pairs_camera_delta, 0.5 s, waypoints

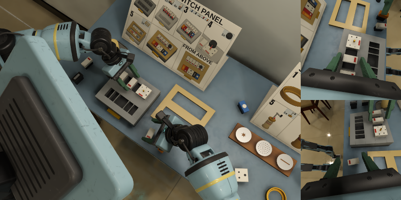R 1 106 1011, -58 -2 82, 46 -84 30, 65. L -73 -72 1103, 44 59 68, -60 75 -27, 57. Base. Camera 1082, -1 -34 -94

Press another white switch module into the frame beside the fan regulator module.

R: position x=+0 y=+0 z=+0 | L: position x=-13 y=-34 z=-72 rotation rx=-0.4 ry=-8.0 rz=-22.2 grip=+8
